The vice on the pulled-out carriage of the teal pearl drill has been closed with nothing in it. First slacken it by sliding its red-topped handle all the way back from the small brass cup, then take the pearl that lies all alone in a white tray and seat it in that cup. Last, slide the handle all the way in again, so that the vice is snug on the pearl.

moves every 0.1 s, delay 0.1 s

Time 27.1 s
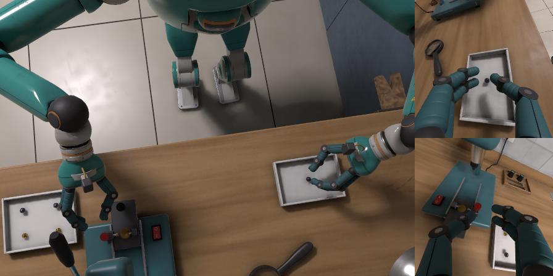C579 R442708249508557418411467468028t500477645i512522647m488522646e381696340 L569726272431566469488531594020t500520645i512483646m488483646e636708357

L496514498t500495499i500504499m500504499
L498513499t500501501i500498501m500498501
L499511499t500499500i500501500m500501500
L500508500t500501501i500498501m500498501
L500506500
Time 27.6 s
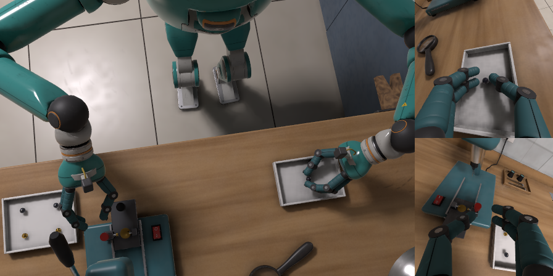C579 R442708249508557418411467468028t500477645i512522647m488522646e381696340 L567733271431566469488531594016t500518645i512485646m488485646e635712356

L500503500
L500503500
Lt500502501
hold
hold
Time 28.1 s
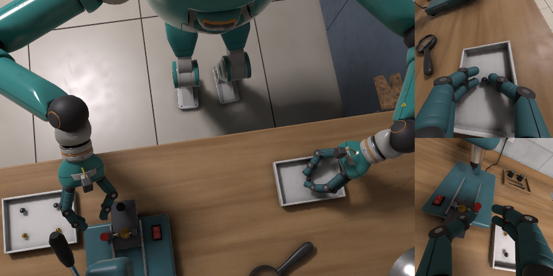C579 R442708249508557418411467468028t500477645i512522647m488522646e381696340 L567733272431566469488531594016t500517645i512484647m488484647e635713357

L500502500t500503502
R500500499 L500501500t500501502i500503500m500503500
Lt500497501i500505500m500505500
Lt500496500i500505500m500505500
Lt500495500i500505500m500505500
Lt500495500i500505500m500505500
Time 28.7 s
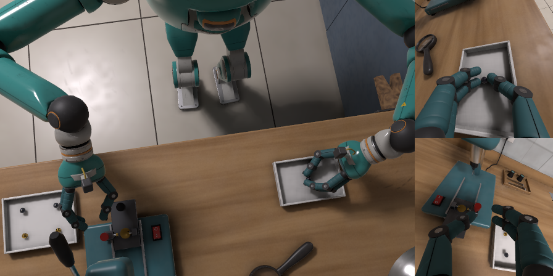C579 R442708249508557418411467468028t500477645i512522647m488522646e381696340 L567733272431566469488531594009t500513645i512488647m488488647e635712357

Lt500500501i500505500m500501500
Lt500501500i500506500
Lt500497499i500501499m500503499
Lt500495498i500501499m500505498
L500498500
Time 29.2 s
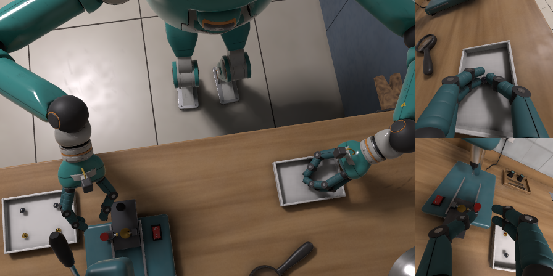C579 R442708249508557418411467468028t500477645i512522647m488522646e381696340 L567733272431566469488531594004t500512646i512494646m488488647e635712357

L500495500
L499491499t500497499m500506498
L500489500
L500490500
L500490500
